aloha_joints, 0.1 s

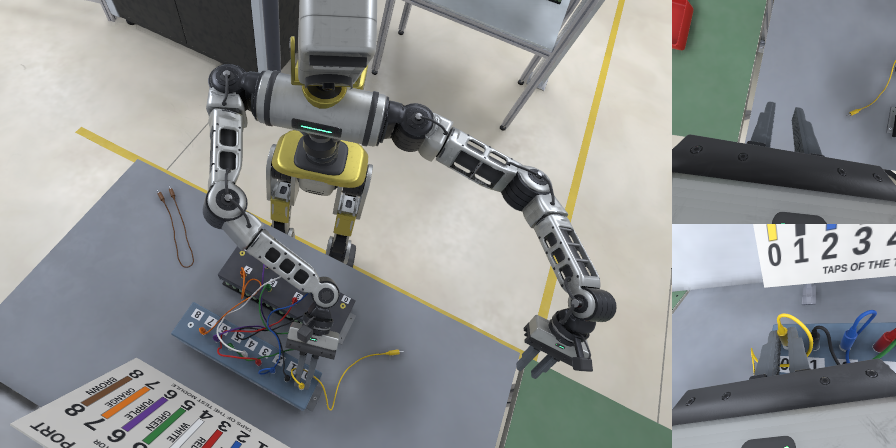R joints 83 -10 -109 59 -153 66 99, 631 90 141, 88 -3 -48, -4 -100 0, 12. L joints 76 74 -64 61 -84 74 -32, 516 568 227, 48 -14 -86, -28 -96 0, 23. Torso joints 473. Base. Camera 717 92 1102, -46 0 -89, -19 98 9
[1.334, 1.299, -1.117, 1.062, -1.459, 1.285, -0.565, 0.21, 1.446, -0.173, -1.902, 1.036, -2.672, 1.147, 1.727, 0.10, 0.473, 0.000, 0.000, 0.000]

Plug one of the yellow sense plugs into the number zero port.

[1.335, 1.298, -1.117, 1.060, -1.460, 1.286, -0.565, 0.21, 1.439, -0.176, -1.903, 1.026, -2.668, 1.142, 1.723, 0.00, 0.473, 0.000, 0.000, 0.000]
